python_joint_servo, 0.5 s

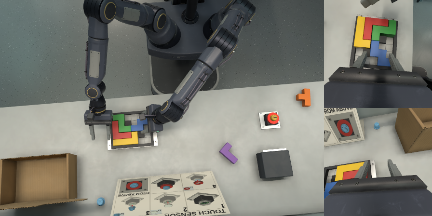R joints 34 23 3 99 64 10 84, 571 -463 79, 77 -6 -64, -8 -100 -1, 56. L joints -40 69 -5 50 18 54 120, 525 -277 67, 1 -55 -84, -100 -1 0, 65. Torso joints 405. Base. Camera 767 -214 1309, -24 2 -97, 9 100 0
right.servo_j([0.591, 0.402, 0.049, 1.724, 1.125, 0.170, 1.464])
right.gripper.move(0.056)
left.servo_j([-0.706, 1.207, -0.085, 0.866, 0.315, 0.939, 2.090])
left.gripper.move(0.065)
torso.move(0.405)
base.move(0.000, 0.000, 0.000)

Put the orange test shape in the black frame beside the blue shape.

right.servo_j([0.086, 0.594, -0.245, 1.563, 1.523, -0.217, 1.579])
right.gripper.move(0.043)
left.servo_j([-0.595, 0.903, -0.120, 1.265, 0.371, 0.733, 2.079])
